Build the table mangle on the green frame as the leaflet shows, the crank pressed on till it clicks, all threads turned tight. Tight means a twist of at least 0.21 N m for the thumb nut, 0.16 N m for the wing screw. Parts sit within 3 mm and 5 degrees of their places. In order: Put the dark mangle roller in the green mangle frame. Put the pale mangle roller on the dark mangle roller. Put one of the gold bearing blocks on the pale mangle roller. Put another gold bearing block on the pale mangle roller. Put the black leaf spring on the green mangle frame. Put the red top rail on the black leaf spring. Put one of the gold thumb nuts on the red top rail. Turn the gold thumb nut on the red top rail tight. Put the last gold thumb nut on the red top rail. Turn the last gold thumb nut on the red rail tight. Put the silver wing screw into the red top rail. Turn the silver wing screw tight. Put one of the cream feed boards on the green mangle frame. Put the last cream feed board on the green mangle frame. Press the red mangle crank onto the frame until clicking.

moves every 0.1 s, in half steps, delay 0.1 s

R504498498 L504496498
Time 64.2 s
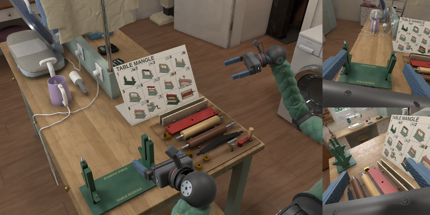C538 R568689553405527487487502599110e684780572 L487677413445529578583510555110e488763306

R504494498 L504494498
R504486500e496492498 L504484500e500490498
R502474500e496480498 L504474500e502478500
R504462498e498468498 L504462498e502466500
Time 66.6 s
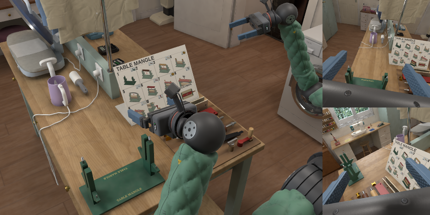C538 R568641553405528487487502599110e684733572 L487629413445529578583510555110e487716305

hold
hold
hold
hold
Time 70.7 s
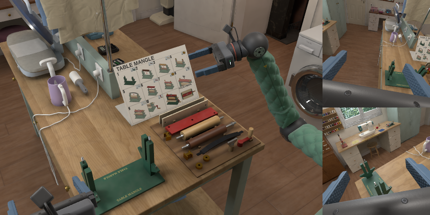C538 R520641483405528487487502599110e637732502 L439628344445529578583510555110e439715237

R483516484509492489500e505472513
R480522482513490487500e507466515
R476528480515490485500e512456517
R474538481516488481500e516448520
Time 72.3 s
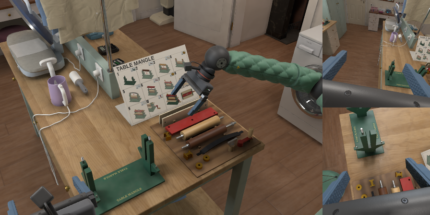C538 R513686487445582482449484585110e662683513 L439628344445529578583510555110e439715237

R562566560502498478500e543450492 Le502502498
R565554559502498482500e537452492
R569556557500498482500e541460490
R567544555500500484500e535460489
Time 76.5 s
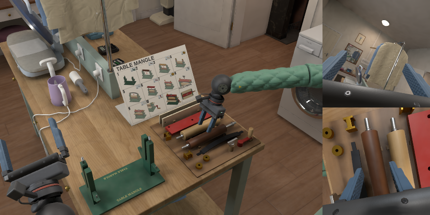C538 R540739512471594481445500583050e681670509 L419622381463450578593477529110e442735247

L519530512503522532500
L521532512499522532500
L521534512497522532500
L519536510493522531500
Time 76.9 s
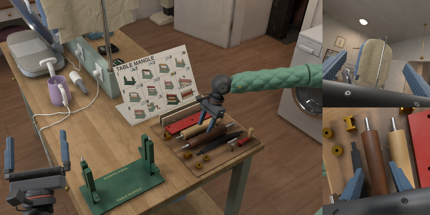C538 R540739512471594481445500583050e681670509 L422629385488443581599499514110e446733239

L519538508489522531500
L518540506485522531500
L516544502481522526500
L512546501476520522500e490418475
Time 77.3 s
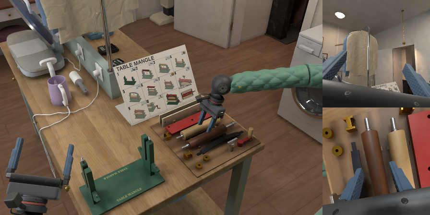C538 R540739512471594481445500583050e681670509 L425637387513449585598521498110e446718229

L508544499470518517500e491438485
L500544498465514511500e493448489
L498542498463510504500e493446491
L494538497462508500500e493444489
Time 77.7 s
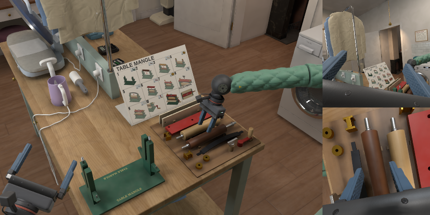C538 R540739512471594481445500583050e681670509 L426648387530470591593530480110e446706223

L494534497462506498500e491438493
L492532499460502496500e488444501
L492532501460498496500e488450503
L492530501460496494500
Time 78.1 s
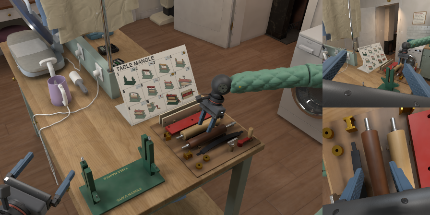C538 R540739512471594481445500583050e681670509 L424656386533495594592522468110e446696220

L494530503460496494500
L494528503462494496500
L493528505462494496500e478470524
L493536509466496497500
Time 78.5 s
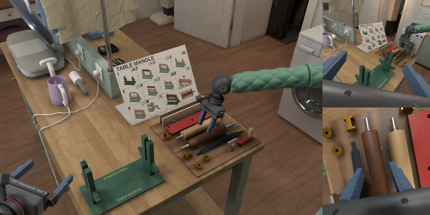C538 R540739512471594481445500583050e681670509 L422663387531520593594509467110e444689221

L493538513472498497500
L497526508484500498500
hold
L504496498
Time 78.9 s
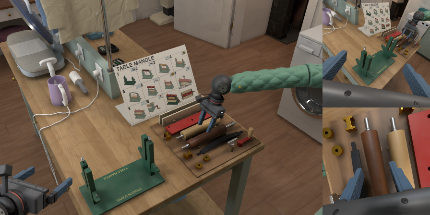C538 R540739512471594481445500583050e681670509 L420671389530537588595500468110e441685225

hold
hold
hold
L506496501
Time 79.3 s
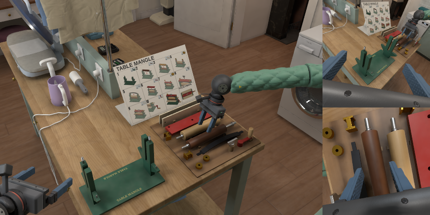C538 R540739512471594481445500583050e681670509 L420671389530537588595500468110e441685225

L508494499
hold
L504494498
hold
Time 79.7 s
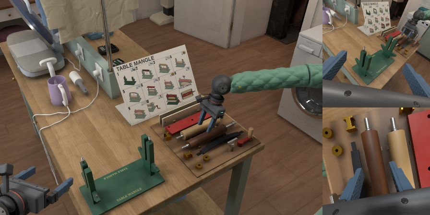C538 R540739512471594481445500583050e681670509 L420670389530537588595500468110e441685225

hold
R503524494
R503552490500502500500
R503560492
R504552496
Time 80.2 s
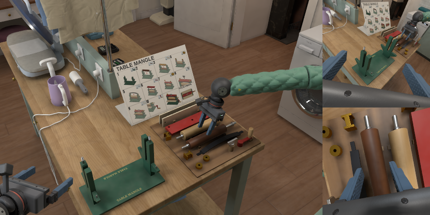C538 R540744511471594481445500584050e681672509 L420670389530537588595500468110e440685225

R502544498e485518505
R504538498e483512504
R502524498
R502510498
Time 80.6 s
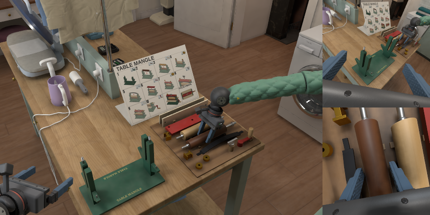C538 R540755511471594481445500584050e680675510 L420670389530537588595500468110e441685225

R502502500
hold
R504498500500500500460
R504496498500500500460
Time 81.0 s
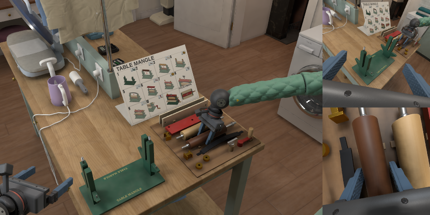C538 R540756511471594481446500584050e679676510 L420670389530537588595500468110e441685225

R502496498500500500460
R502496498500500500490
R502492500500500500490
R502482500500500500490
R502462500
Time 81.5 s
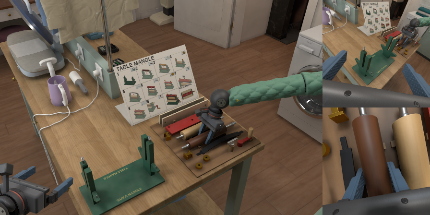C538 R540756511471594481445500584043e679676510 L420670389530537588595500468110e441685225

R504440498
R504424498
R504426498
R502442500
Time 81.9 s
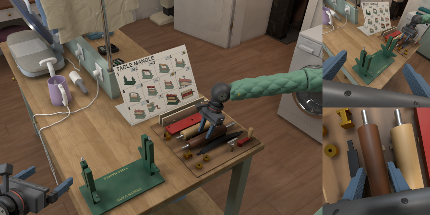C538 R541746511471594481446500584044e681673509 L420670389530537588595500468110e441685225

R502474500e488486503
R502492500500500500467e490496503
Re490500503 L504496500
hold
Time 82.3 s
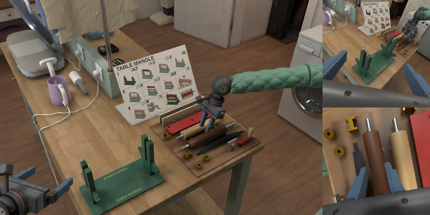C538 R540739511471594481445500584033e681669509 L420670389530537588595500468110e440685225

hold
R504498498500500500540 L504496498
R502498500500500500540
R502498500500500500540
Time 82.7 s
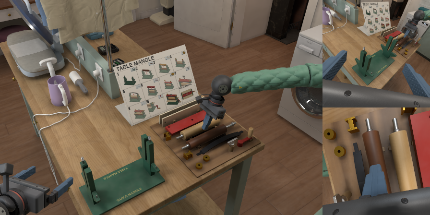C538 R540739511471594481445500584000e681669509 L420670389530537588595500468110e440685225

R502498498500500500540
R504498498500500500527
hold
R504504500
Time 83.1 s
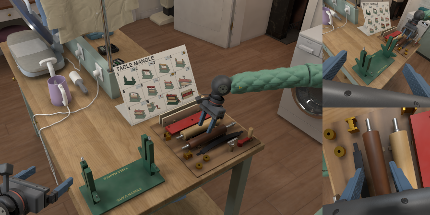C538 R540739511472594481445500584050e681669509 L420670389530537588595500468110e440685225

R502528498
R504552498
R504556498
R504552498
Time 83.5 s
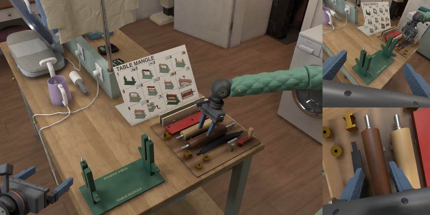C538 R540744511472594481445500584050e681672509 L420670389530537588595500468110e440685225

R502544498
R502538498e485514505
R502524498
R502508500
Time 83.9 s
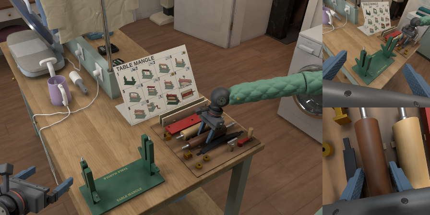C538 R541755510472594481445500584050e680676510 L420670389530537588595500468110e440685225

hold
R502498500500500502460
R502498498500500500460
R504498498500500500460
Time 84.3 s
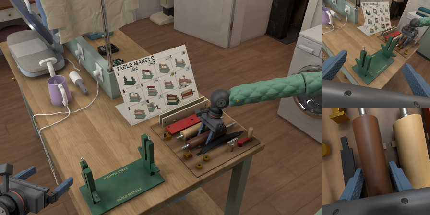C538 R540756510471594481445500584050e680676510 L420670389530537588595500468110e440685225

R502496500500500500460
R502496500500500500490
R502490500500500500490
R504482498502500500490
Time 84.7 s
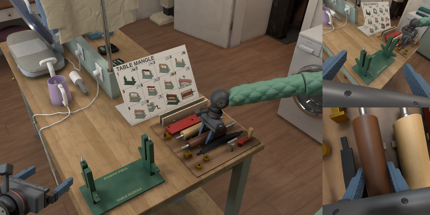C538 R541756510472594481445500584043e679676510 L420670389530537588595500468110e440685225

R504460498
R502438498
R502422500
R504422500e498470500
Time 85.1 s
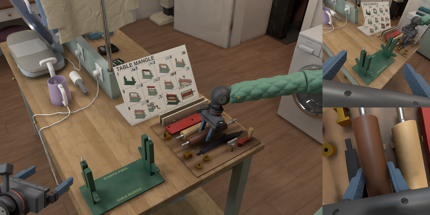C538 R540750510471594482445500584043e681674510 L420670389530537588595500468110e440685225

R504440500
R504470500
R502490500
hold
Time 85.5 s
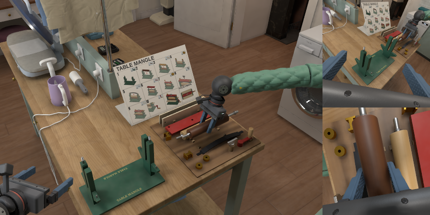C538 R541738510472594482445500584043e682669509 L420670389530537588595500468110e440686225

hold
R504466498
R504422498
R496392496
